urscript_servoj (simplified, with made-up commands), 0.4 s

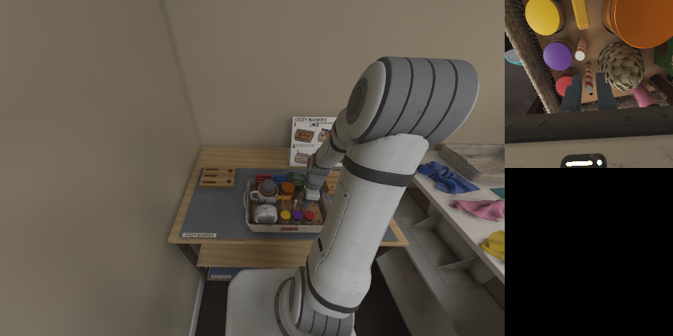R joints 15 16 134 0 30 -95, 413 -94 133, 0 0 -100, 99 -17 0, 19. Torso joints 553. Base. Camera 5 147 748, 71 -2 -70, -3 -100 0
servoj([0.2598, 0.2781, 2.3380, -0.0019, 0.5229, -1.6559])
rq_move(212)
set_torso([0.553])
set_base([0.000, 0.000, 0.0000])

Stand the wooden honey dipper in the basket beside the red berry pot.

servoj([0.2603, 0.2239, 2.3244, -0.0015, 0.5907, -1.6568])
set_base([0.000, 0.000, -0.0001])
